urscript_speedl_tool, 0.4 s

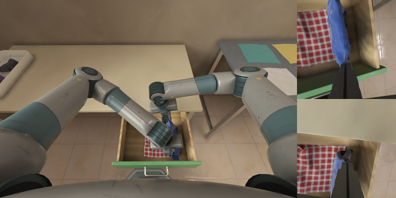R 119 680 338, 32 95 0, 95 -32 -1, 2. L 119 680 167, 31 95 5, 95 -31 -1, 2. Base. Head 0 55. Camera 1499, 0 82 57, 100 0 0

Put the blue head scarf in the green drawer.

speedl(in_tool([-0.001, -0.040, 0.010, -0.02, 0.00, 0.00]), a=5) # right
rq_move(255) # right
speedl(in_tool([0.001, -0.041, 0.011, -0.02, 0.00, 0.00]), a=5) # left
rq_move(255) # left
set_base([0.000, 0.000, 0.000])
set_head([0.00, 0.00])
